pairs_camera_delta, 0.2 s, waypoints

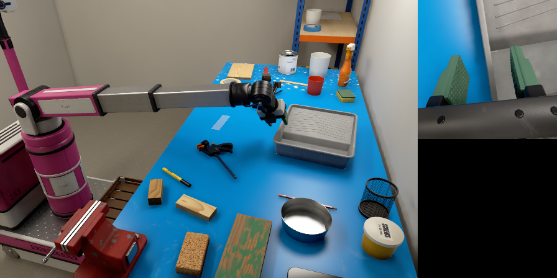R 268 -74 1204, 47 46 75, 86 -7 -50, 51. Camera 1538, -2 -84 -54

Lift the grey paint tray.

position x=+13 y=+21 z=+20
